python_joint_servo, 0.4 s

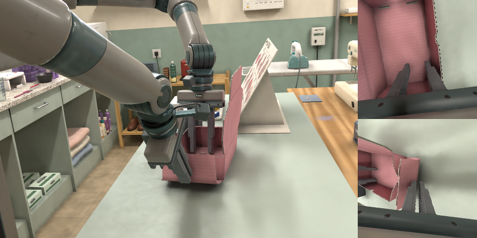R joints 87 34 -121 104 -95 27 -107, 573 -56 50, 9 52 -85, -5 -85 -52, 8. L joints 86 39 -120 101 85 -50 -30, 563 190 17, -1 -17 -98, -100 5 0, 40. Torso joints 835. Base. Camera 762 -779 406, -25 92 -29, 97 24 -7
right.servo_j([1.512, 0.585, -2.118, 1.807, -1.652, 0.476, -1.865])
right.gripper.move(0.008)
left.servo_j([1.504, 0.675, -2.098, 1.768, 1.488, -0.870, -0.523])
left.gripper.move(0.040)
torso.move(0.835)
base.move(0.000, 0.000, 0.000)

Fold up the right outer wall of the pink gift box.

right.servo_j([1.508, 0.594, -2.129, 1.794, -1.612, 0.483, -1.915])
right.gripper.move(0.024)
left.servo_j([1.505, 0.677, -2.097, 1.773, 1.481, -0.876, -0.516])
